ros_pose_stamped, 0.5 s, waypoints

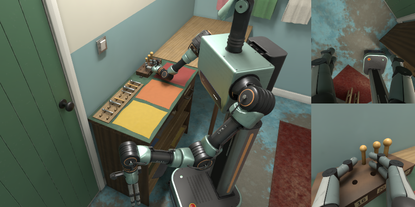R 239 -798 867, 39 -92 -4, -92 -39 0, 26, tips 0 -22 145, 12 21 146, -12 21 146. L 545 237 894, 0 0 -100, 0 -100 0, 126, tips 0 75 145, 12 -74 147, -12 -74 147. Base. Camera 581 764 1828, -19 -73 -66, -97 24 1
right_pose: {position: {x: 0.2386, y: -0.7975, z: 0.8667}, orientation: {x: 0.600, y: -0.399, z: 0.578, w: 0.383}}
right_gripper: {position: 0.0257}
right_thumb: {thumb_x: 0.0000, thumb_y: -0.0217, thumb_z: 0.1451}
right_index: {index_x: 0.0115, index_y: 0.0211, index_z: 0.1465}
right_middle: {middle_x: -0.0115, middle_y: 0.0210, middle_z: 0.1463}
left_pose: {position: {x: 0.5450, y: 0.2369, z: 0.8941}, orientation: {x: -1.000, y: 0.000, z: 0.000, w: 0.001}}
left_gripper: {position: 0.1261}
left_thumb: {thumb_x: 0.0000, thumb_y: 0.0752, thumb_z: 0.1454}
left_index: {index_x: 0.0115, index_y: -0.0741, index_z: 0.1465}
left_middle: {middle_x: -0.0115, middle_y: -0.0741, middle_z: 0.1465}
base: {forward: 0.0000, left: 0.0000, turn_left: 0.000}

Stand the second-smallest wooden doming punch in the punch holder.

right_pose: {position: {x: 0.2489, y: -0.7858, z: 0.8701}, orientation: {x: 0.610, y: -0.386, z: 0.589, w: 0.365}}
right_gripper: {position: 0.0145}
right_thumb: {thumb_x: 0.0000, thumb_y: -0.0137, thumb_z: 0.1421}
right_index: {index_x: 0.0115, index_y: 0.0141, index_z: 0.1445}
right_middle: {middle_x: -0.0115, middle_y: 0.0150, middle_z: 0.1443}
left_pose: {position: {x: 0.5450, y: 0.2367, z: 0.8942}, orientation: {x: -1.000, y: 0.000, z: 0.000, w: 0.001}}
base: {forward: 0.0000, left: 0.0001, turn_left: 0.000}
